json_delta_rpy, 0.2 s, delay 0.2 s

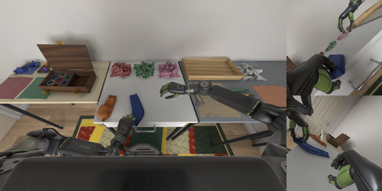R 444 -139 852, 12 48 -87, 21 85 49, 24, tips 15 27 124, 21 66 125, 4 67 125, -13 67 122, -27 68 110. L 282 65 789, 43 -11 -89, -86 23 -45, 32, tips 15 -25 124, 21 -72 126, 4 -73 126, -13 -69 122, -28 -72 110. Base. Head 0 55. Camera 93 -1 1363, 57 0 -82, 0 -100 0

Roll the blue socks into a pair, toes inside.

{"left": {"position": {"x": 2.3, "y": -0.7, "z": 0.9}, "rotation": {"roll": -0.2, "pitch": -0.6, "yaw": -0.1}, "grip": 0.22, "thumb": {"thumb_x": 0.1, "thumb_y": -1.5, "thumb_z": -0.1}, "index": {"index_x": 0.0, "index_y": 0.9, "index_z": -0.5}, "middle": {"middle_x": 0.3, "middle_y": 5.4, "middle_z": 0.0}, "ring": {"ring_x": 0.8, "ring_y": 3.5, "ring_z": -0.6}, "little": {"little_x": -0.1, "little_y": 2.6, "little_z": 0.0}}}
